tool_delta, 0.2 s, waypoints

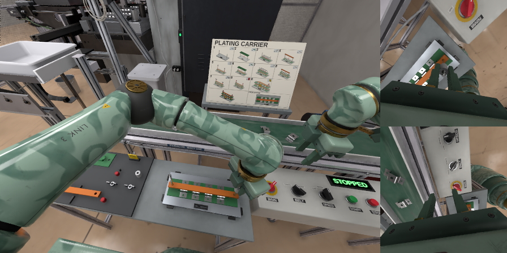R 360 380 243, 0 100 0, -16 0 -99, 41. L 159 467 173, 2 100 0, 36 0 -93, 19. Base. Head 9 46. Camera 1374, 0 72 70, 100 0 0

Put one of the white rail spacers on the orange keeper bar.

R500500500 L500500501500500500481 B500500500
